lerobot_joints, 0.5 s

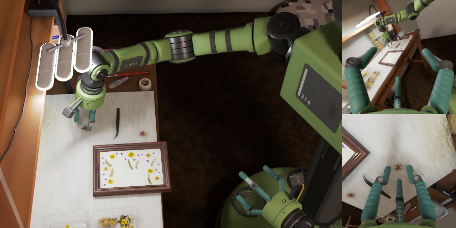R joints 63 42 -37 59 -131 95 -52, 607 -428 53, 19 -8 -98, 79 -58 20, 41. L joints 13 21 1 122 102 -79 135, 397 52 187, 8 -99 -7, -100 -8 1, 102. Torso joints 616. Camera 984 539 1346, -36 -51 -78, -83 56 2
{"right_j1.pos": 62.6, "right_j2.pos": 41.7, "right_j3.pos": -36.8, "right_j4.pos": 59.4, "right_j5.pos": -130.9, "right_j6.pos": 95.3, "right_j7.pos": -52.1, "right_grip.pos": 41, "left_j1.pos": 12.5, "left_j2.pos": 20.7, "left_j3.pos": 0.7, "left_j4.pos": 121.9, "left_j5.pos": 102.1, "left_j6.pos": -79.3, "left_j7.pos": 134.6, "left_grip.pos": 100, "t1.pos": 616.2}

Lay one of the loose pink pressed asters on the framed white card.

{"right_j1.pos": 75.8, "right_j2.pos": 30.8, "right_j3.pos": -41.4, "right_j4.pos": 26.9, "right_j5.pos": -132.5, "right_j6.pos": 94.2, "right_j7.pos": -65.5, "right_grip.pos": 41, "left_j1.pos": 12.5, "left_j2.pos": 20.8, "left_j3.pos": 0.7, "left_j4.pos": 121.9, "left_j5.pos": 102.1, "left_j6.pos": -79.3, "left_j7.pos": 134.6, "left_grip.pos": 100, "t1.pos": 616.1}
